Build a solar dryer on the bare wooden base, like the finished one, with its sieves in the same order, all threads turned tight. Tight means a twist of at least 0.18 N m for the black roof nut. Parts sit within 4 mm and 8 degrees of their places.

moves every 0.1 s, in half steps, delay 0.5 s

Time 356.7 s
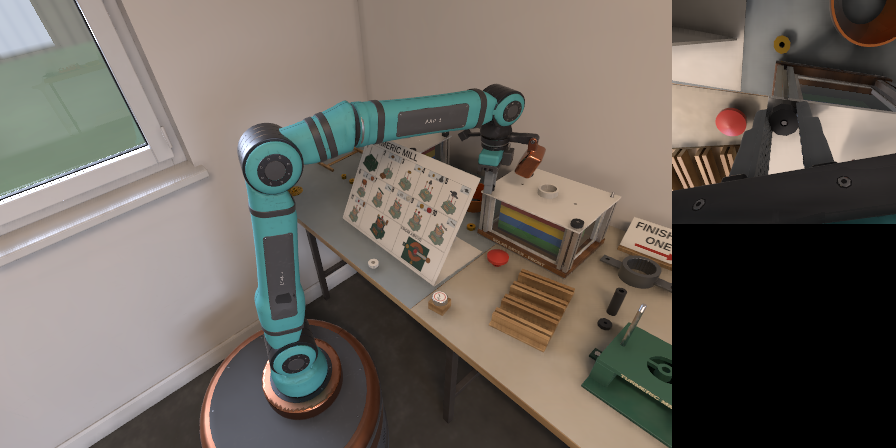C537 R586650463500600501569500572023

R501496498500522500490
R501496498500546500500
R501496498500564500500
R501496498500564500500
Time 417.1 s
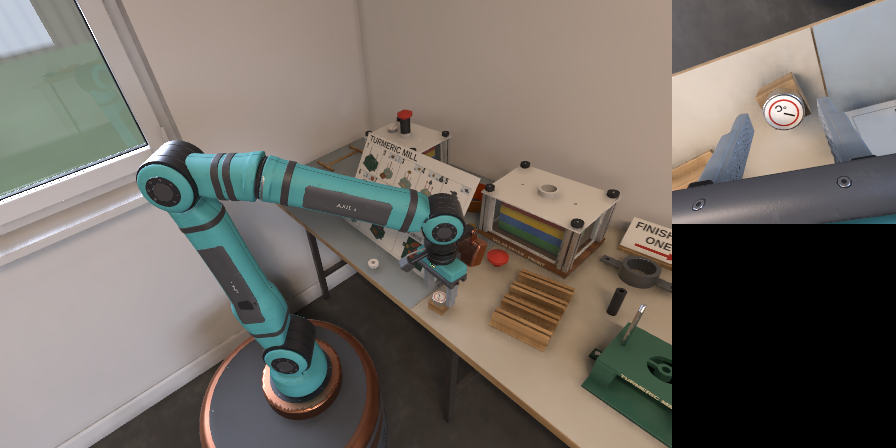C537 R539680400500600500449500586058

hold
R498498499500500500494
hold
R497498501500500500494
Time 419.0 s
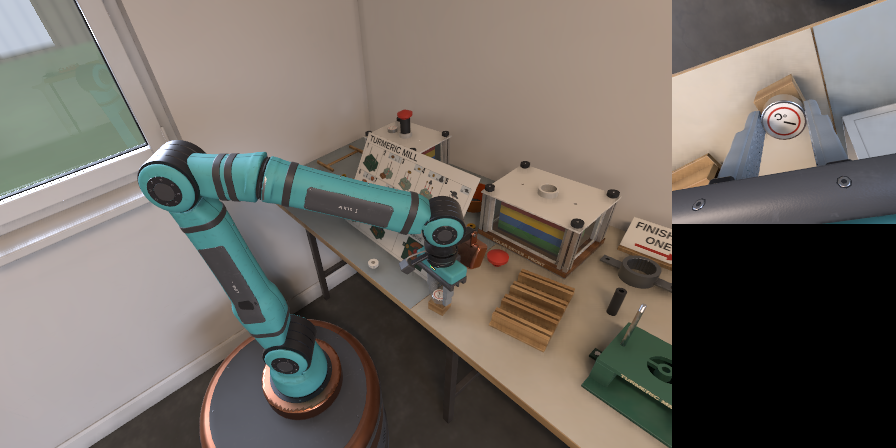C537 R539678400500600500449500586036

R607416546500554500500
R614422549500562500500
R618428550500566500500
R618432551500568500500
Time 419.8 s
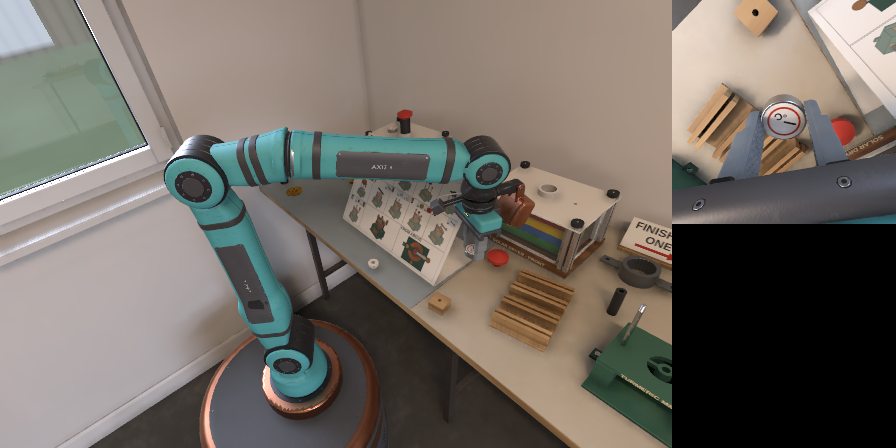C537 R565651410500600500488500599036

R629464554500568500500
R631470557502566499500
R631480558502562499500
R627486556502556499500
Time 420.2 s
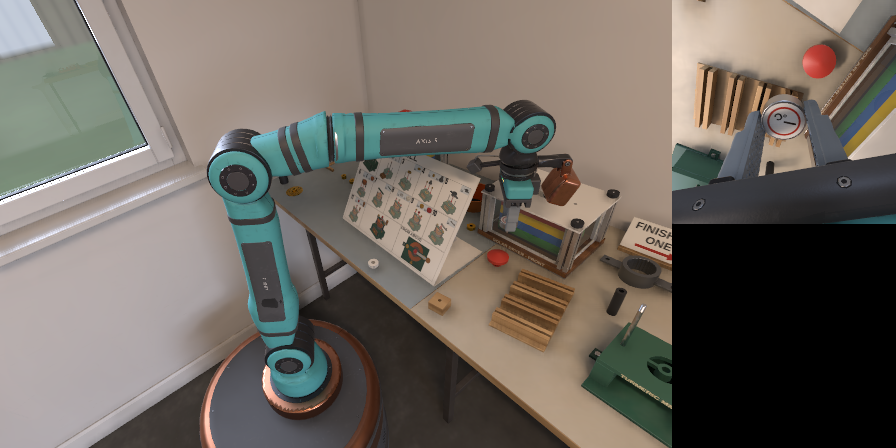C537 R586641420500600500531500595036

R610500549500542500500
R590510539499528499500
R558520524498514499500
R531522516
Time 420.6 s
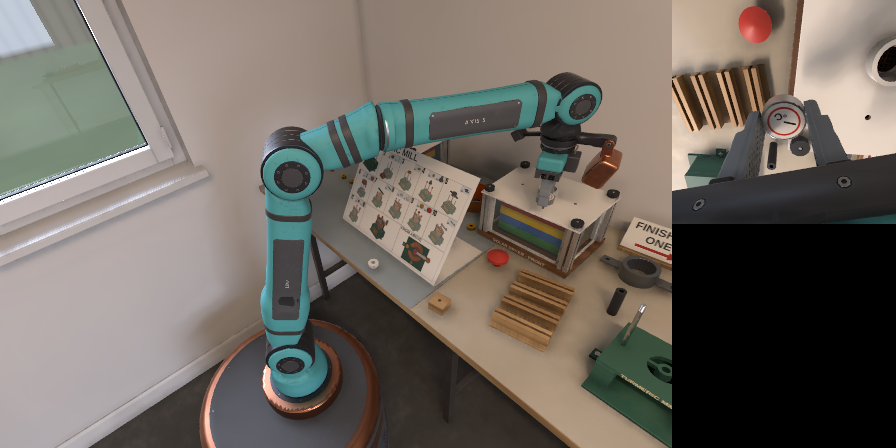C537 R610636429500600500566500575036

R510516507501502498500
hold
hold
hold
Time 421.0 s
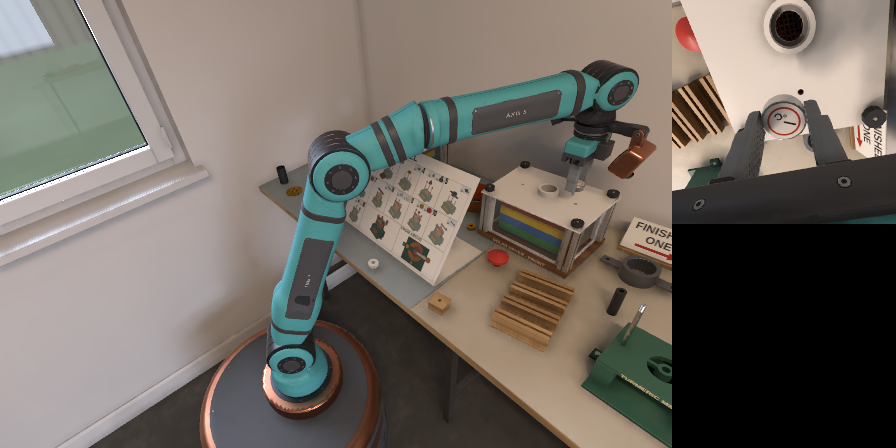C537 R628637437499600500581501559036

R497498500500496500500
R497498500500492500500
R497496500500482500500
R497496500500474500500
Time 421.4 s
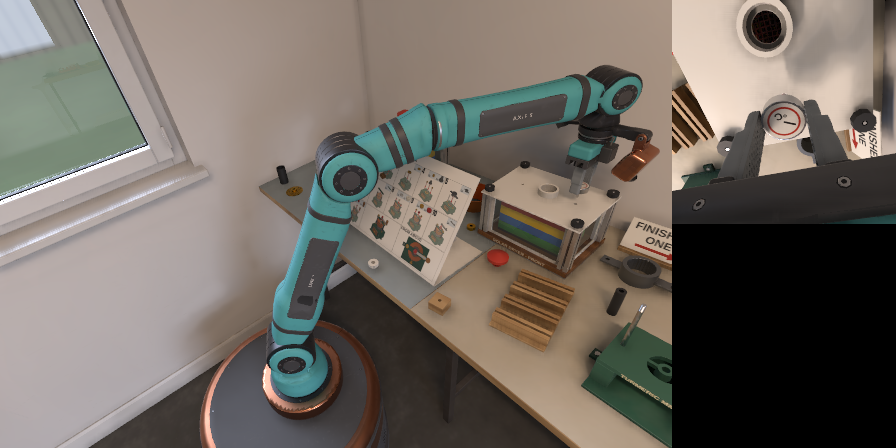C537 R629640437500600500581500559036

R497496500500466500500
R497498500500462500500
R497496500499460499500
R497496500499458499500
R497496500499456498500
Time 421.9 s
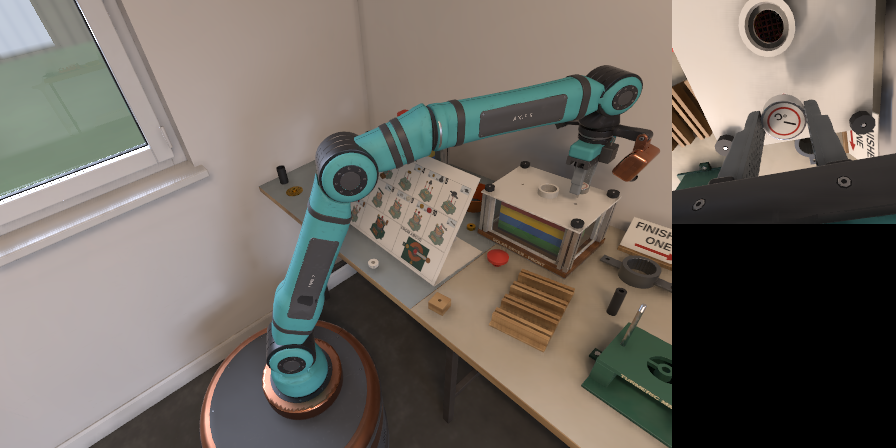C537 R629640437500600500577500564036

R497496500500456500500
R498498501500458500500
R498496501500458500500
R498498501502458499500
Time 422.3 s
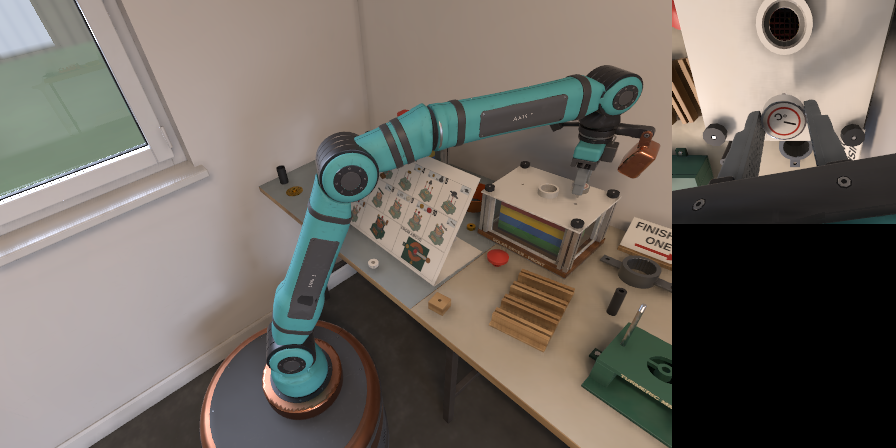C537 R629640437500600500560500580036

R498496501502456499500
R498496499500458500500
R496496501500458500500
R496498501500458500500
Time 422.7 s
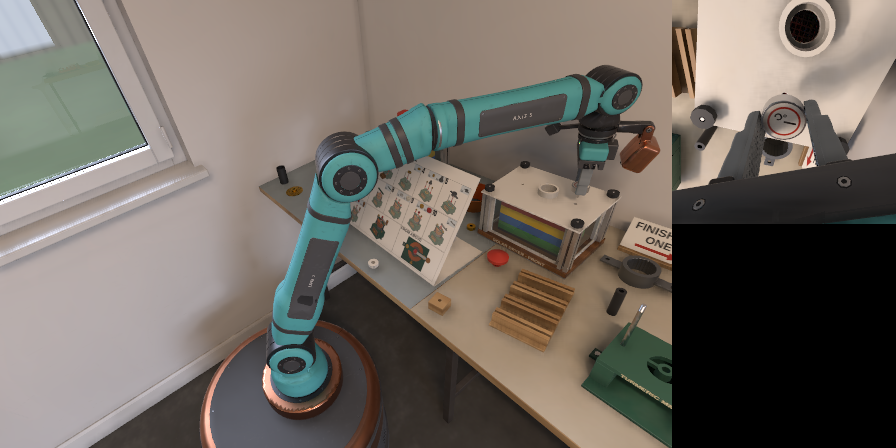C537 R629640437500600499537500593036

R496496502500456498500
R498496500500456498500
R498496500500458500500
R498498500500462500500
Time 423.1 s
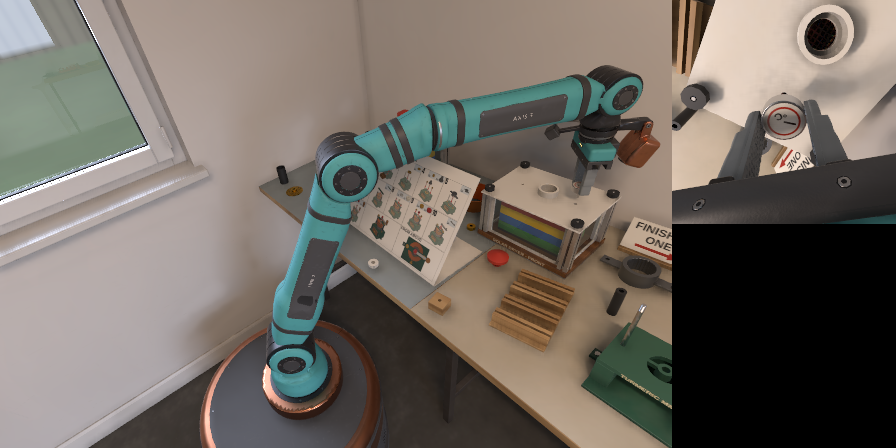C537 R629640437500600500511500599036

R498498500500468500500
R498496501500476500500
R496496501500484500500
R497498501500492500500
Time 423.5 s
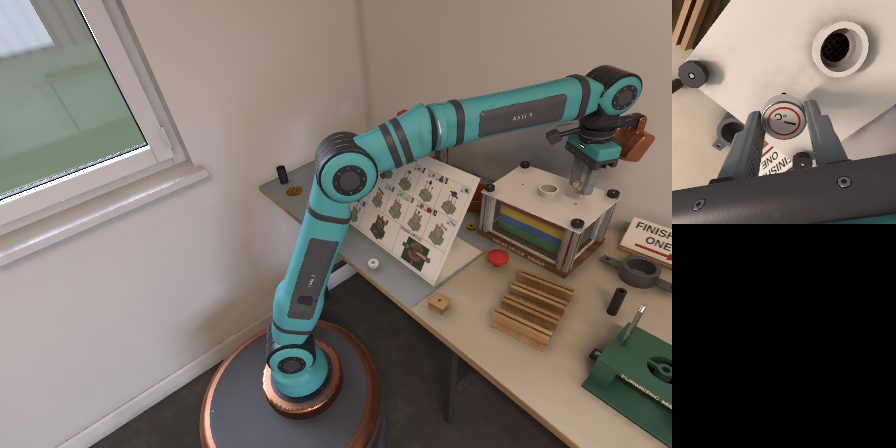C537 R629639437501600500484500599036

hold
R497496501
hold
hold
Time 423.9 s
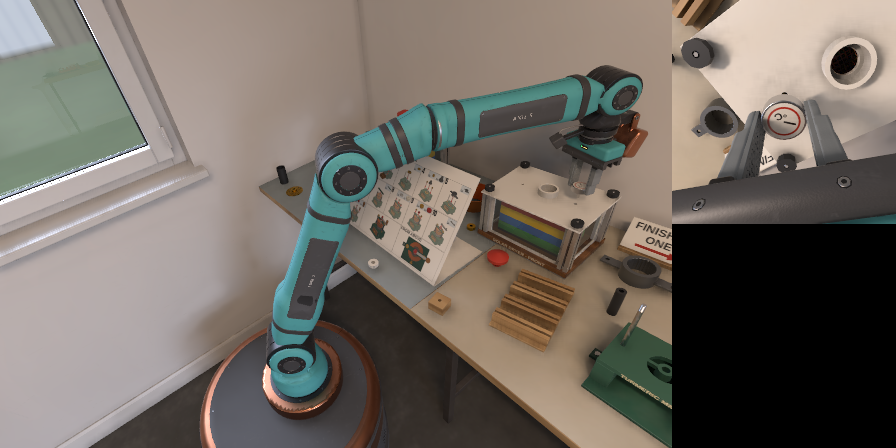C537 R629640437500600500466500594036

hold
hold
R496496500
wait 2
R497502501500498500500
R497506503
R497512503
R496516500
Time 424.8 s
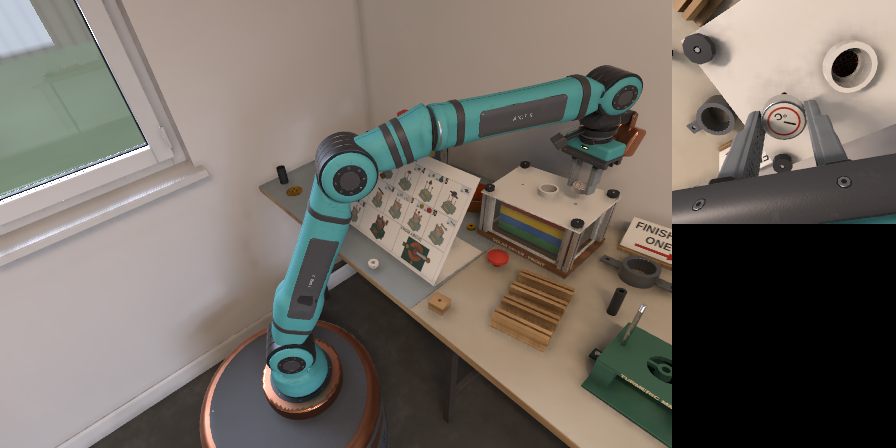C537 R629640437500600500464500593036

R496518500
R498518499
R497514501
R497512501
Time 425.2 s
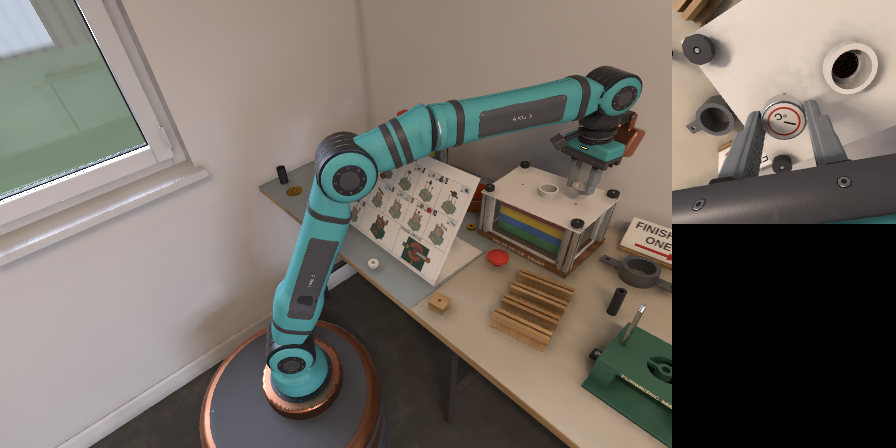C537 R629641437500600500463500593036

hold
R497500501
hold
hold
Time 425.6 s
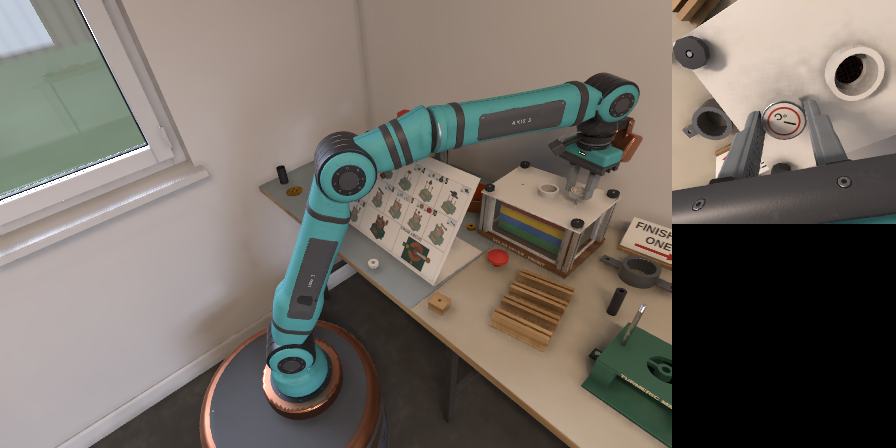C537 R629644437500600500463500593036

R497504501
R497510501
R497516501
R497516501
R497514501
R497510501
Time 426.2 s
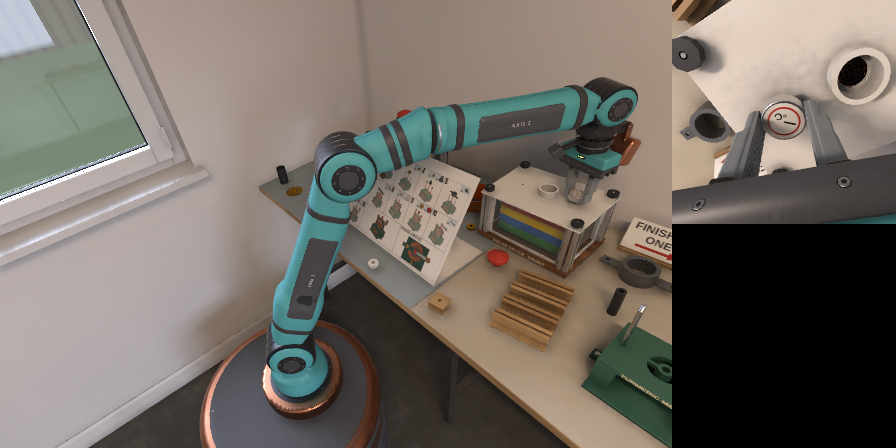C537 R629646437500600500463500593036

hold
hold
hold
R496498500500500500514
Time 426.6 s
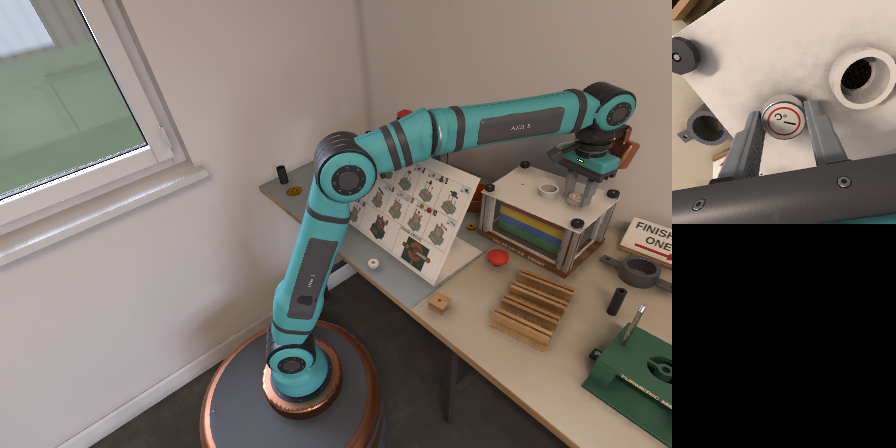C537 R629649437500600500463500593036

hold
hold
hold
hold
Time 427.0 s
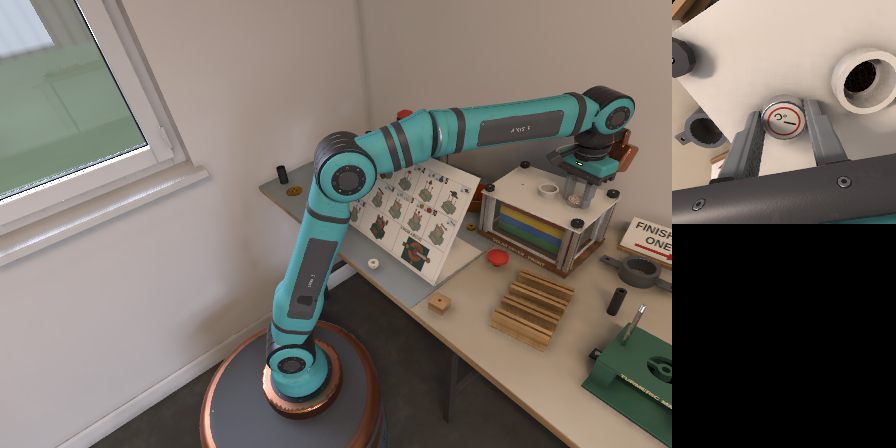C537 R629650437500600500463500593036

hold
R497484501
R497470501
R493454508
R483450517500500500506
R462452543
R439458566
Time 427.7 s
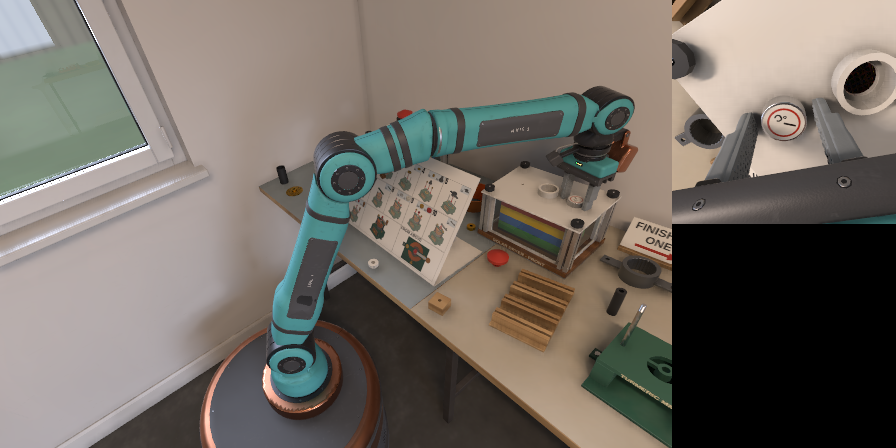C537 R629650437500600500463500593050

R418468592
R406476607
R401484615
R399488619
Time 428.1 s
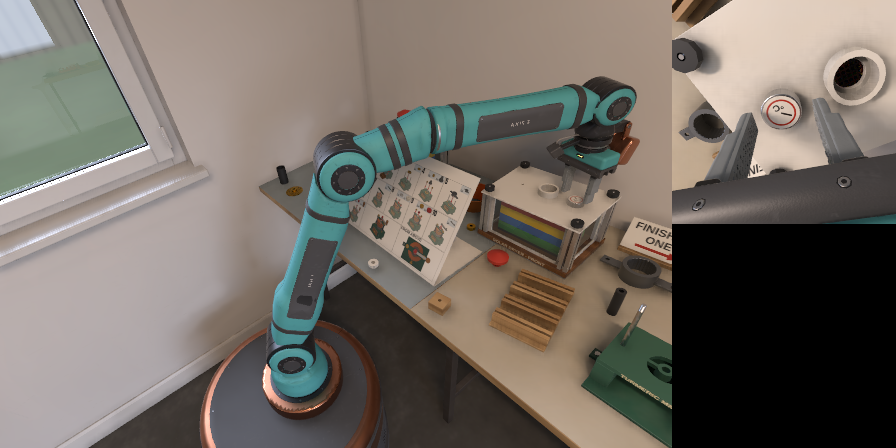C537 R628643439500600500463500593056

R397490618
R397490618
R397490618
R397488618
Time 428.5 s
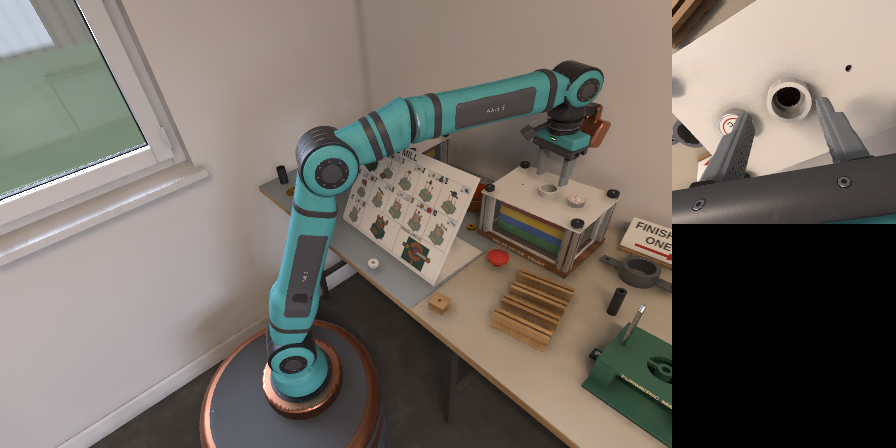C537 R614638455500600500463500593056

R397490618
R397488618
R397490618
R397492618
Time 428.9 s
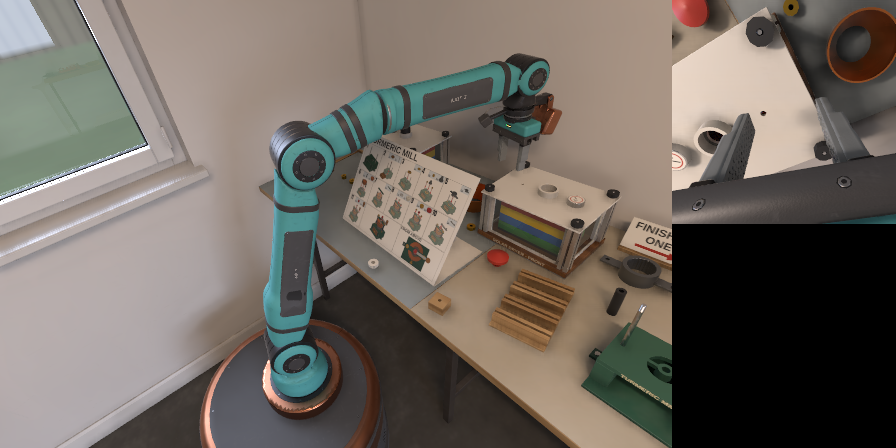C537 R596637476501600500463501593056

R398490617
R398490617
R398490617
R398490617
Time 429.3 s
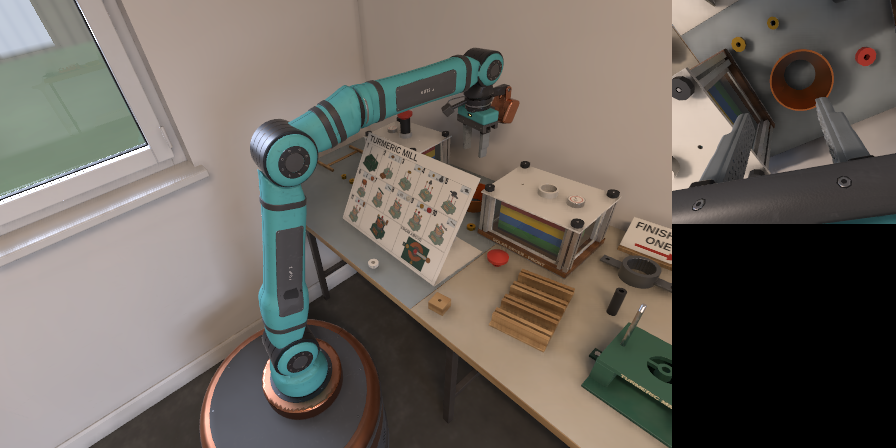C537 R578635497501600500463501593056

R398490617
R396492616
R391496612
R388498604
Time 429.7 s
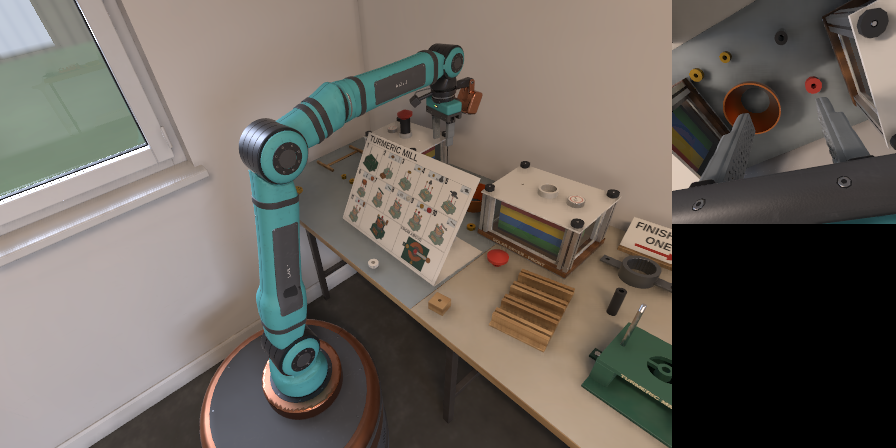C537 R561634518501600500463501593056

R385502594
R386504588502502501500
R387508578501514503500
R389510570500528506500
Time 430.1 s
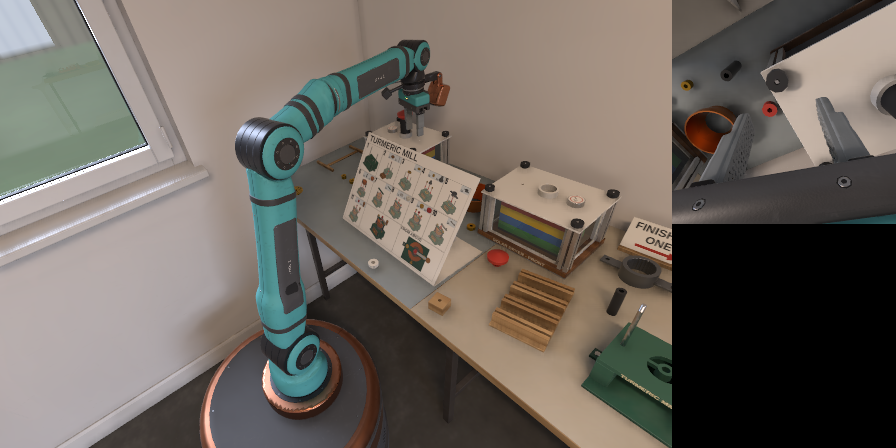C537 R542633538501600500463501593056

R382516565498546510500
R373518563498556514500
R365522556501566515500
R364524549502570516500
